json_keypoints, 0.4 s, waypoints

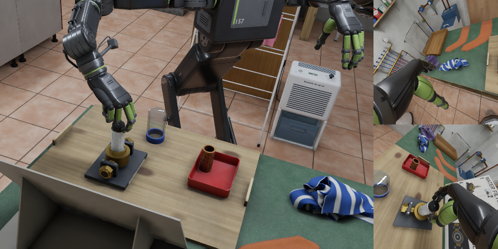R 395 -582 167, 1 2 -100, 83 55 2, 42, tips 15 18 124, 24 75 125, 7 75 125, -10 40 66, -22 39 60. L 505 -12 363, 0 0 -100, -100 0 0, 96, tips 15 12 123, 21 -106 124, 4 -106 125, -13 -107 122, -28 -104 102. Base. Camera 1204 -846 777, -71 41 -57, 42 90 12
{"right": {"points": [392.8, -583.9, 286.7, 368.7, -598.8, 166.1, 420.4, -564.7, 167.4], "thumb": [15.3, 18.1, 124.1], "index": [23.8, 75.0, 125.4], "middle": [6.6, 75.2, 125.0], "ring": [-9.8, 40.3, 66.1], "little": [-21.6, 39.2, 59.6]}, "left": {"points": [505.1, -11.8, 483.4, 446.8, -11.7, 363.6, 562.8, -11.6, 363.3], "thumb": [15.0, 12.0, 123.1], "index": [21.1, -105.6, 124.2], "middle": [4.0, -106.2, 125.3], "ring": [-12.6, -106.9, 121.5], "little": [-28.1, -104.4, 102.2]}, "base": [0.0, 0.0, 0.000]}

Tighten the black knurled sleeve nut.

{"right": {"points": [394.3, -581.5, 286.5, 390.3, -595.7, 166.3, 401.7, -565.7, 166.7], "thumb": [15.3, 31.4, 124.2], "index": [23.9, 66.4, 125.6], "middle": [6.6, 62.8, 125.1], "ring": [-9.8, 40.0, 65.4], "little": [-21.5, 39.2, 59.6]}, "left": {"points": [505.0, -11.7, 483.4, 446.8, -11.7, 363.5, 562.8, -11.6, 363.3]}, "base": [-0.1, 0.1, -0.001]}
